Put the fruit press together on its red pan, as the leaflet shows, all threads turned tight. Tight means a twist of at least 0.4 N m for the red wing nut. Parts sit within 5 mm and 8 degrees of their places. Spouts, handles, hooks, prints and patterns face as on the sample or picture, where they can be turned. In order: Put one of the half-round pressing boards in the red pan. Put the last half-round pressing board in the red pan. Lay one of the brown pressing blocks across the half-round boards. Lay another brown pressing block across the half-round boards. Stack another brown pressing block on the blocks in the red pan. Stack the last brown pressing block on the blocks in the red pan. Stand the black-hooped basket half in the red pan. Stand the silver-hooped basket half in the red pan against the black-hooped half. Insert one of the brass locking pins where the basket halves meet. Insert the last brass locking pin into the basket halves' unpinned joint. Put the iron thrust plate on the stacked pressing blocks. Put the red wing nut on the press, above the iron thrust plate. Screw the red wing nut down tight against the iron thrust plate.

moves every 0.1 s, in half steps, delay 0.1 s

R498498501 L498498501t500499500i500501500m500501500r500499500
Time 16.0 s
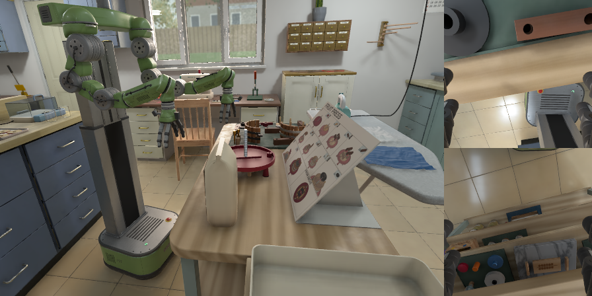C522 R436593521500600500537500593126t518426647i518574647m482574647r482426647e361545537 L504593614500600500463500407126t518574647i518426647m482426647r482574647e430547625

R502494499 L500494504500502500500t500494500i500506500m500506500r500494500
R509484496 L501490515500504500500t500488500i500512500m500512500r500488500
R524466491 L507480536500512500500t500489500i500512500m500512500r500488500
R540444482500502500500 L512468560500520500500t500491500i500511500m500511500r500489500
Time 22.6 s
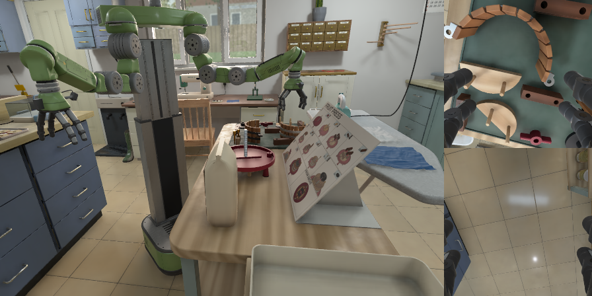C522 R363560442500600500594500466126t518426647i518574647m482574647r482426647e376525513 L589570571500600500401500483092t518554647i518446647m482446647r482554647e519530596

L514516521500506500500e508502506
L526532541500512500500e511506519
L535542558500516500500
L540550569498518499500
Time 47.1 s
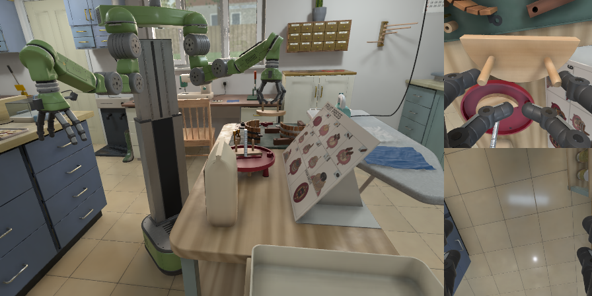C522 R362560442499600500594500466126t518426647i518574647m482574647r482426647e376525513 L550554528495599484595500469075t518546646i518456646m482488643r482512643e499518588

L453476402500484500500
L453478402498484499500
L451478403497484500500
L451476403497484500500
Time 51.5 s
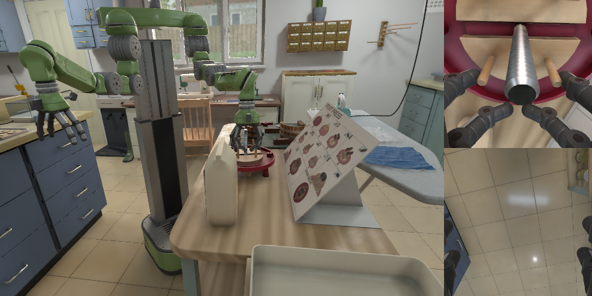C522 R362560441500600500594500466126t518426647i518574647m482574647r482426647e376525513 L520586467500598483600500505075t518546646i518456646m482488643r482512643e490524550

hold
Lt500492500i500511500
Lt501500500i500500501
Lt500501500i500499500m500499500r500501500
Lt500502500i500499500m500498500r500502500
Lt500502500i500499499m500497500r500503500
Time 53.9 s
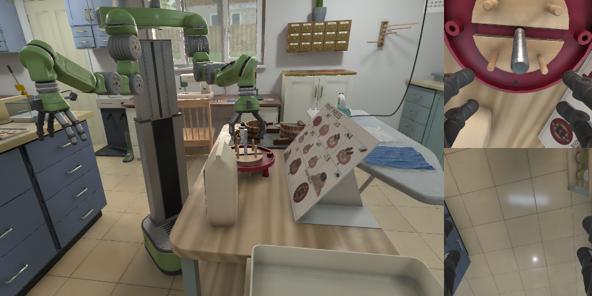C522 R362560441500600500594500466126t518426647i518574647m482574647r482426647e376525513 L520572472502599484599500512085t519551647i518449647m482450647r482550647e490523553

L520468607509468502500t500493500i500512500m500512500r500488500
L525486614510466503500t500496500i500512500m500512500r500488500
L528500613509466505500t500496500i500512500m500512500r500488500
L532508612509466505500t500491500i500510500m500505500r500495500
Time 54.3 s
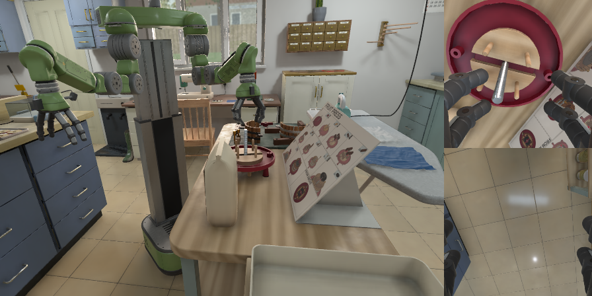C522 R362560442500600500594500466126t518426647i518574647m482574647r482426647e376525513 L524565492504599488594500533060t519540647i518464647m482465647r482535647e489525566

L533512610509466505500t500488500i500505500m500505500r500495500
L536514610511466506500t500495500m500502500r500498500
L539516609511466506500t500493498i500515496m500516496r500484496
L544516609509468505500t500498500i500502500m500502500r500498500
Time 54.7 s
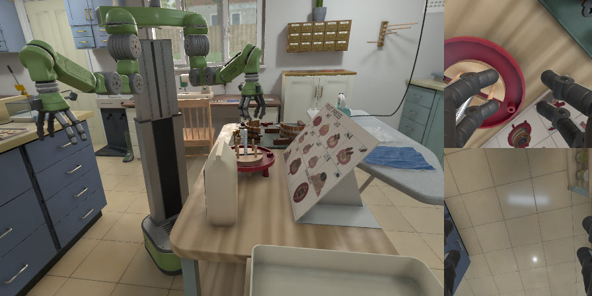C522 R362560442500600500594500466126t518426647i518574647m482574647r482426647e376525513 L531567515503600494584501554041t519530647i518472647m482472647r482528647e488527580

L547516608508468506500t500492499i500509498m500509498r500491498
L550514605508466506500t500499501i500494502m500494502r500506502e511508541
L552516602508466506500i500495501m500496501e517508534
L556516600508466506500e519504530
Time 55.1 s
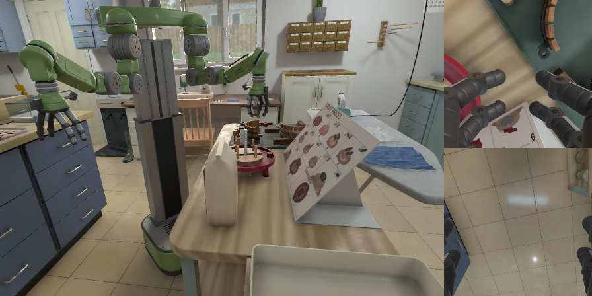C522 R362560442500600500594500466126t518426647i518574647m482574647r482426647e376525513 L540570536499600499569501572028t519524646i518480645m482479645r482521645e489528590

L557514599505468507500e523498529
L559514597505468507500i500499500e527498527
L563514595505468507500e534498522
L567514593505468507500
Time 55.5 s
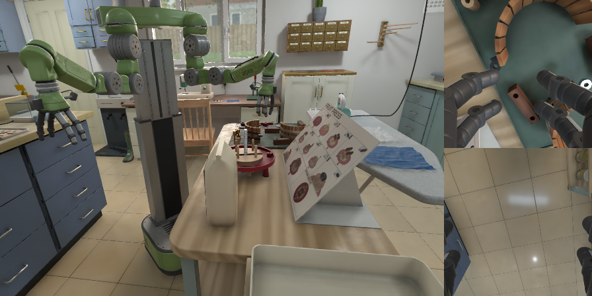C522 R363560442500600500594500466126t518426647i518574647m482574647r482426647e376525513 L552573556494600502550501587036t519526647i518474647m482475647r482526647e493529597

L568518592505468507500
L569522587503468505500
L570530583503468505500
L567540576502470507500
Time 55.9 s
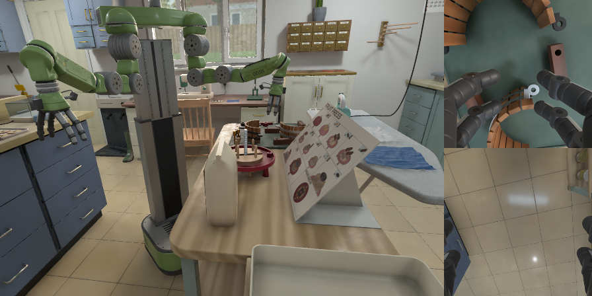C522 R363560442500600500594500466126t518426647i518574647m482574647r482426647e376525513 L566577575488599503529501596036t519526647i518474647m482475647r482526647e503528601

L564550568502476504500
L551558555502482501500
L537562540500488500500
L521556522500494500500
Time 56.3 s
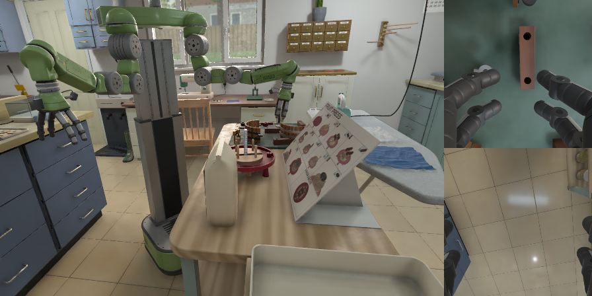C522 R363560442500600500594500466126t518426647i518574647m482574647r482426647e376525513 L578587589483598502511500599036t519526647i518474647m482475647r482526647e514530605

L510546510
L502530504500498497500
L499516502
hold
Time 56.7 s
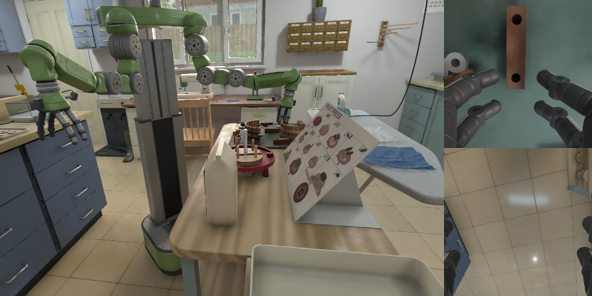C522 R363560442500600500594500466126t518426647i518574647m482574647r482426647e376525513 L582597592482598501507500600036t519526647i518474647m482475647r482526647e517534606

hold
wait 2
L497500500
hold
hold
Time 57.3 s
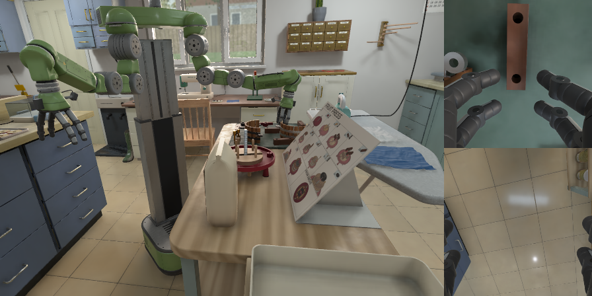C522 R363560442500600500594500466126t518426647i518574647m482574647r482426647e376525513 L582597592483598501507500600036t519526647i518474647m482475647r482526647e517535606

L499498502
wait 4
L498500499
hold
hold
hold
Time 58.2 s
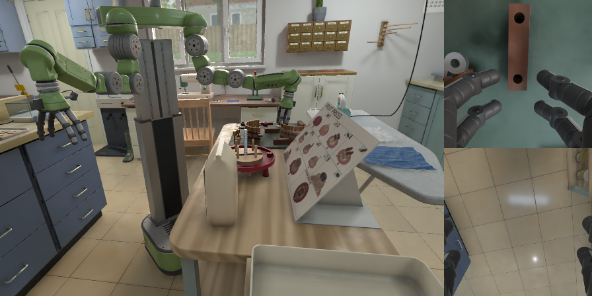C522 R363560442500600500594500466126t518426647i518574647m482574647r482426647e376525513 L582598591482598501507500600036t519526647i518474647m482475647r482526647e517535606

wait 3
L496512502
L496526502
L496538502
L499540502
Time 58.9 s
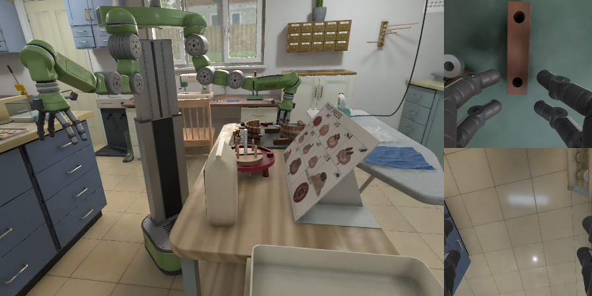C522 R363560442500600500594500466126t518426647i518574647m482574647r482426647e376525513 L581601591482598501507500600036t519526647i518474647m482475647r482526647e517536606

L499532502
L500518500
L499508502501500498500
hold
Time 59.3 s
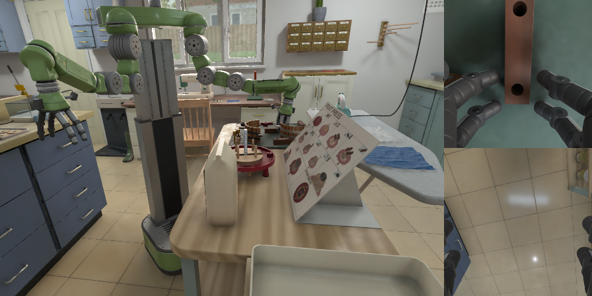C522 R363560442500600500594500466126t518426647i518574647m482574647r482426647e376525513 L581607591482598501507500600036t519526647i518474647m482475647r482526647e517539606

hold
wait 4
L499498502t500495500i500505500m500505500r500494500
hold
Lt500495500i500505500m500505500r500494500
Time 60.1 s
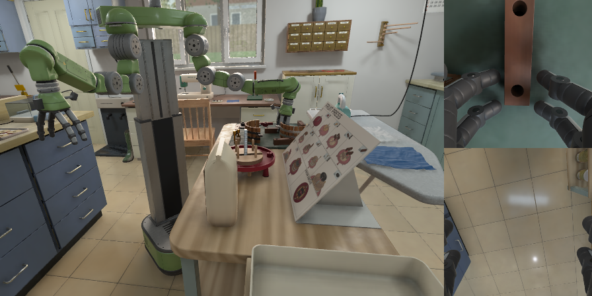C522 R363560442500600500594500466126t518426647i518574647m482574647r482426647e376525513 L581607591483598501507500600034t519525647i518475647m482475647r482525647e517539606

Lt500495500i500505500m500505500r500494500
Lt500495500i500505500m500505500r500494500
Lt500495500i500505500m500505500r500494500
Lt499500500i500501500m500505500r500494500
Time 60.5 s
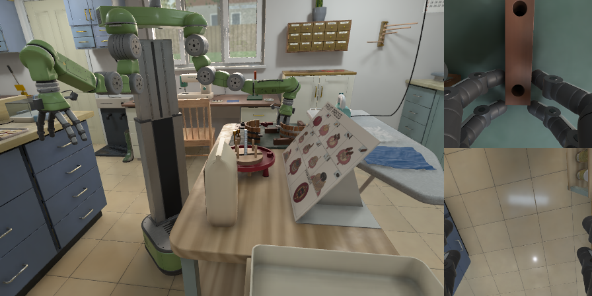C522 R363560442500600500594500466126t518426647i518574647m482574647r482426647e376525513 L581607591483598501507500600022t519519647i518480647m482482647r482518647e517539606

Lm500505500r500494500
Lt500500499i500500499m500505500r500494499
Lm500505500r500494499
Lm500505500r500494500
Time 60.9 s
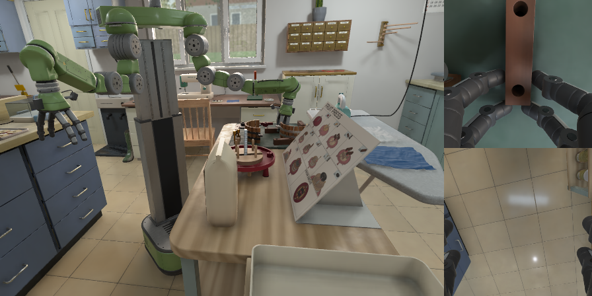C522 R363560442500600500594500466126t518426647i518574647m482574647r482426647e376525513 L581607591483598501507500600023t518519647i518480647m482487647r482511647e517539606

Lm500505500r500495500
Lm500505500
Lt500496499i500507498m500507497r500493497
Lt500485494i500523491m500521488r500479488
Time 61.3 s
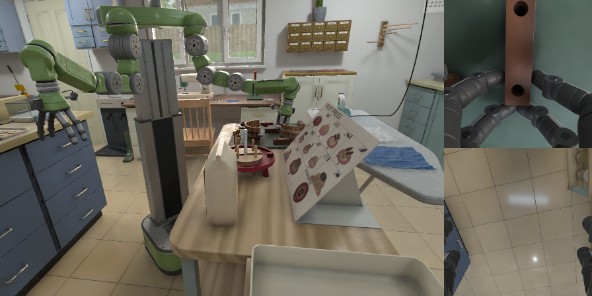C522 R363560442500600500594500466126t518426647i518574647m482574647r482426647e376525513 L581607591483598501507500600023t518519646i518480647m482492647r482506647e517539606

Lt500475488i500535481m500533477r500466476
Lt500472485i500538478m500536473r500463472
Lt500472485m500536474
hold
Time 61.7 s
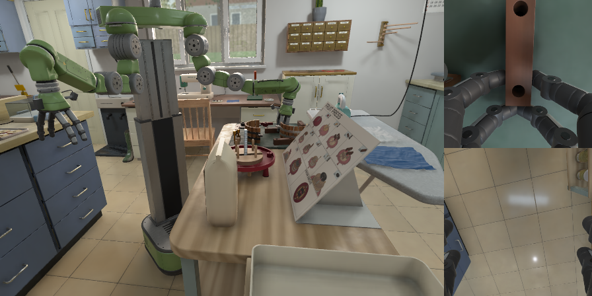C522 R363560442500600500594500466126t518426647i518574647m482574647r482426647e376525513 L581607591483598501507500600018t518517646i518483646m482495645r482504645e517539606

Lt500473486
Li500538478
L499494502
L499484502
L497466498
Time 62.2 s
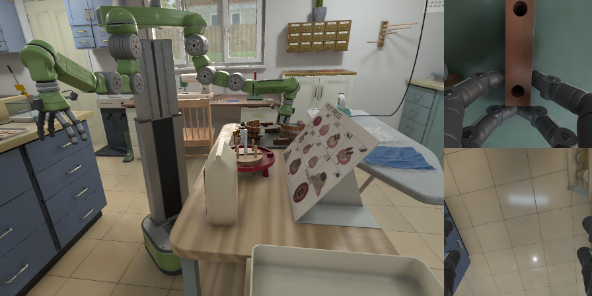C522 R363560442500600500594500466126t518426647i518574647m482574647r482426647e376525513 L581607591483598501507500600017t518516645i518483646m482495645r482504645e517539606

L495442493500498500500
L488420486500494500500
L483404474499488502500
L473406456499482502500
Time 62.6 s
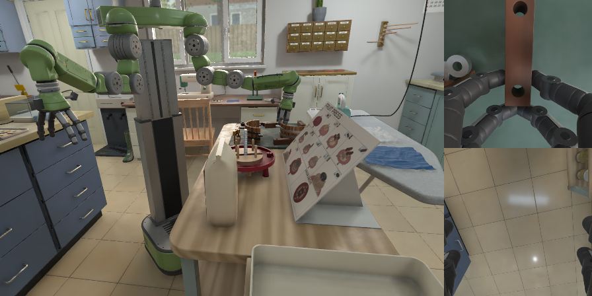C522 R363560442500600500594500466126t518426647i518574647m482574647r482426647e376525513 L581596590483599501505500600017t518516645i518483646m482495645r482504645e515534606

L465414437500476503500
L457434428500468503500
L455452424500464503500e477472477
L455470424500462503500e477490477
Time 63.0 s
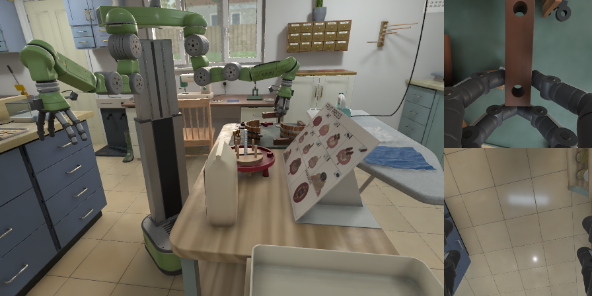C522 R363560442500600500594500466126t518426647i518574647m482574647r482426647e376525513 L574579578483599498489500599017t518516645i518483646m482495645r482504645e511524602

L458480424499462502500e479498478
L457488425499460502500e478502480
L457492428499462502500e478504480
L457494425499462502500e479506478
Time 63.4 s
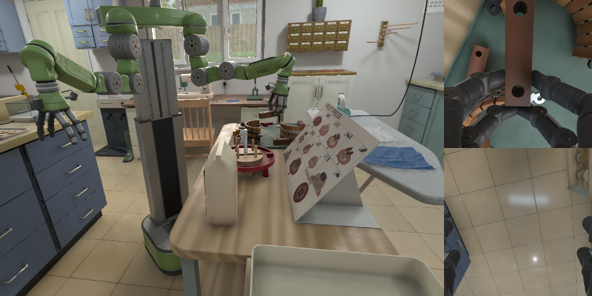C522 R363560442500600500594500466126t518426647i518574647m482574647r482426647e376525513 L566575562484598494462500593017t518516645i518483646m482495645r482504645e506523598

L457496425499462502500e480504480
L457496425499462502500e480502480
L459494427497462500500e480500480
L457494428497460500500e482506478
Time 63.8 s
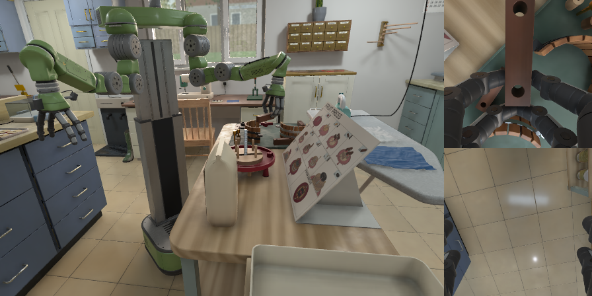C522 R363560442500600500594500466126t518426647i518574647m482574647r482426647e376525513 L557574546486598490439499579017t518516645i518483646m482495645r482504645e501524593

L457494428497460500500e483508476
L457496428499462502500e484504475
L459496427499462502500e485498473
L459496427499462502500e485496473
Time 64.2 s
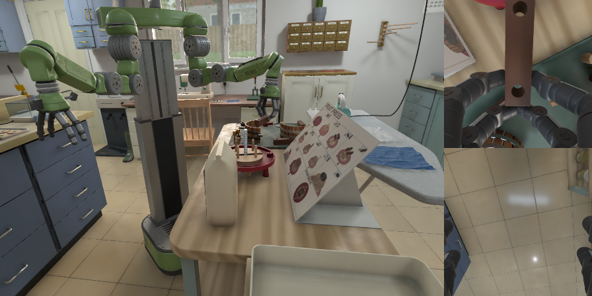C522 R362560442500600500594500466126t518426647i518574647m482574647r482426647e376525513 L548573530489598485419500559017t518516645i518483646m482495645r482504645e497525589

L459496427497462500500
L457496428497462500500
L457498428497462500500
L459498429497462500500
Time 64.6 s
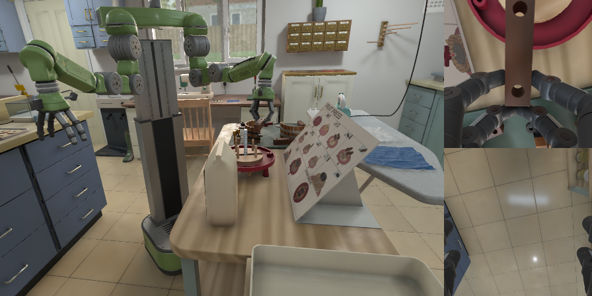C522 R363560442500600500594500466126t518426647i518574647m482574647r482426647e376525513 L540573514493598483406499535017t518516645i518483646m482495645r482504645e494524583

L461502433497464500500
L464506439498468499500
L468510447498472499500
L475512457497478500500
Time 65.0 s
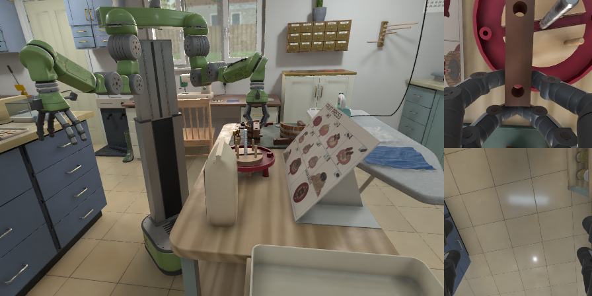C522 R362560442500600500594500466126t518426647i518574647m482574647r482426647e376525513 L531574498499598481400500507017t518516645i518483646m482495645r482504645e490522574

L481514470497482500500
L490514484498488499500
L494512495500494500500
L500506500
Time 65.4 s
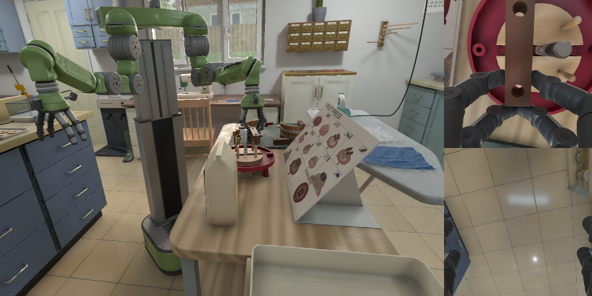C522 R362560441500600500594500466126t518426647i518574647m482574647r482426647e376525513 L528577492501598480400500496017t518516645i518483646m482495645r482504645e489522572

hold
L500500503497500500500
hold
hold
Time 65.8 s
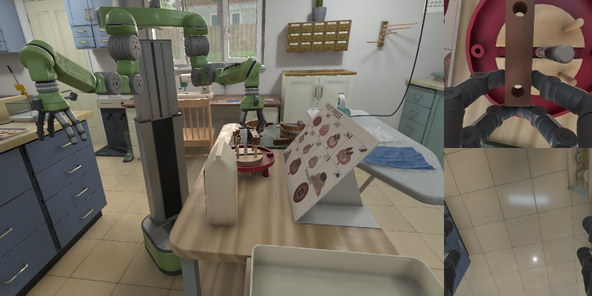C522 R362560442500600500594500466126t518426647i518574647m482574647r482426647e376525513 L527578492501598480400500495017t518516645i518483646m482495645r482504645e489523572

hold
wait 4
L501498506
L502498507500500500500
Le503518492
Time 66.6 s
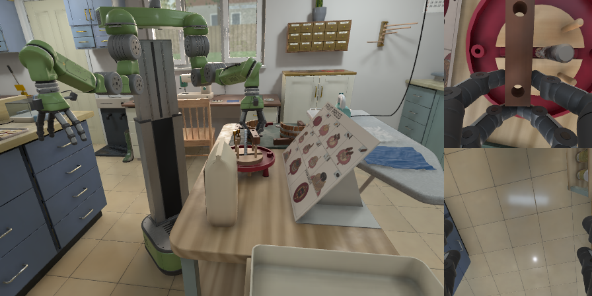C522 R362560442500600500594500466126t518426647i518574647m482574647r482426647e376525513 L528578492501598480400500495017t518516645i518483646m482495645r482504645e489523572

L500498503
hold
hold
hold
hold
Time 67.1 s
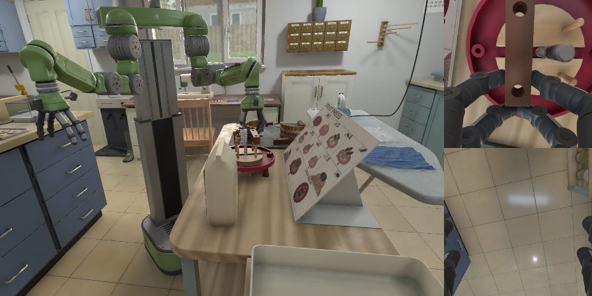C522 R362560442500600500594500466126t518426647i518574647m482574647r482426647e376525513 L528578492501598480400500495017t518516645i518483646m482495645r482504645e489524572

hold
L501504506
L501510506497500500500
L499510504
L500508503
L500506503
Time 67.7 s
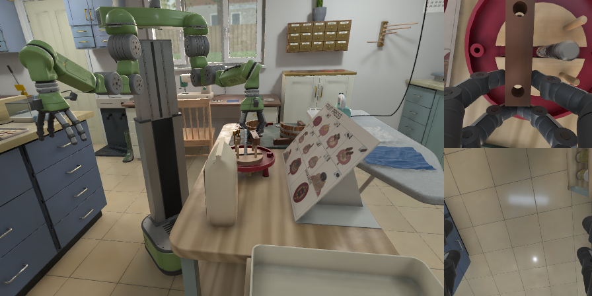C522 R362560442500600500594500466126t518426647i518574647m482574647r482426647e376525513 L528580492501598479400499495017t518516645i518483646m482495645r482504645e489525573

L500508503
L500510503
L500512503
L500516503
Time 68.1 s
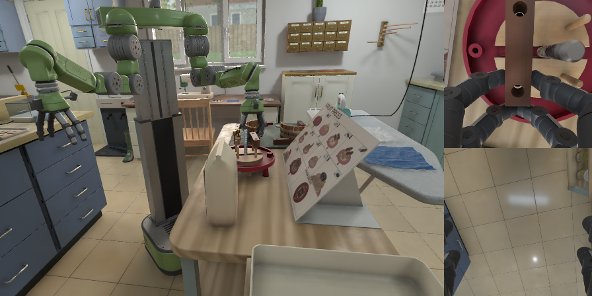C522 R362560442500600500594500466126t518426647i518574647m482574647r482426647e376525513 L528582492501598479400500495017t518516645i518483646m482495645r482504645e489526572

L499520504
L499522504
L500522503
L500522503
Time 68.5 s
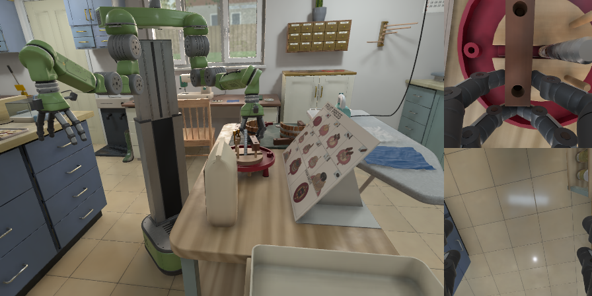C522 R362560442500600500594500466126t518426647i518574647m482574647r482426647e376525513 L528586492500598479400499495017t518516645i518483646m482495645r482504645e489528573

L500522503
L499522504
L499520504
L500516503
